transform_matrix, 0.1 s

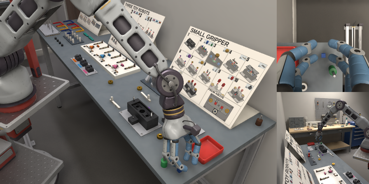R 972 -10 63, 36 -22 -91, -52 -85 0, 22, tips 18 -19 147, 18 19 147, -18 20 147, -18 -20 147. Camera 1030 -471 619, -34 75 -56, 91 41 0
matrix: 0.773 -0.520 0.362 0.972 -0.471 -0.854 -0.221 -0.010 0.424 0.001 -0.905 0.063; gripper: 0.022; thumb: 0.018 -0.019 0.147; index: 0.018 0.019 0.147; middle: -0.018 0.020 0.147; ring: -0.018 -0.020 0.147

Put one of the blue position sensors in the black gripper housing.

matrix: 0.774 -0.520 0.362 0.971 -0.470 -0.854 -0.221 -0.009 0.424 0.001 -0.906 0.059
